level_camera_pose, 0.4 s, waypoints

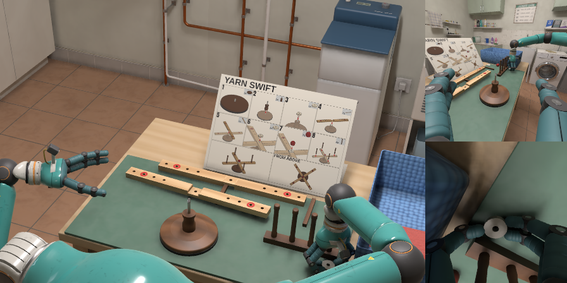R 324 1218 1195, -1 100 0, -96 -1 -29, 27, tips 0 -25 128, 12 21 130, -12 19 130. L -257 994 1286, 99 7 10, 10 0 -100, 126, tips 0 75 145, 12 -74 147, -12 -74 147. Base. Camera 1225, 1 57 82, 100 -2 0
R581804549499600500404499471027t500500500i500500500m500500500 L436749572599507510510500400126t500500500i500500500m500500500 B500500500

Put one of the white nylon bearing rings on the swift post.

R581804549499600500404499472011t500509498i500493498m500494498 B500499500
